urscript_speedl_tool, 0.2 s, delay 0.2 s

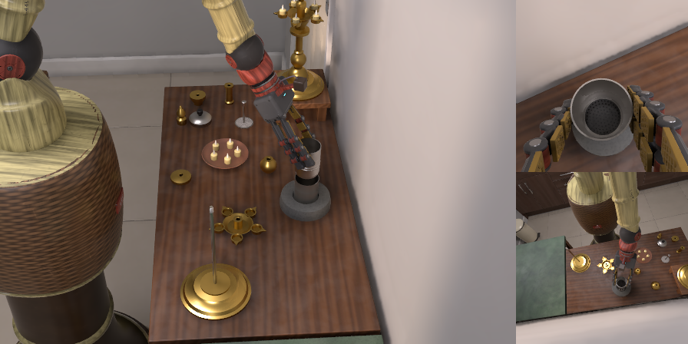R 118 1035 1244, 51 84 -19, -34 0 -94, 56. Camera 1980, 0 66 75, 100 -1 0

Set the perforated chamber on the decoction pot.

speedl(in_tool([-0.016, 0.000, 0.024, 0.00, 0.00, 0.00]), a=5)
rq_move(169)
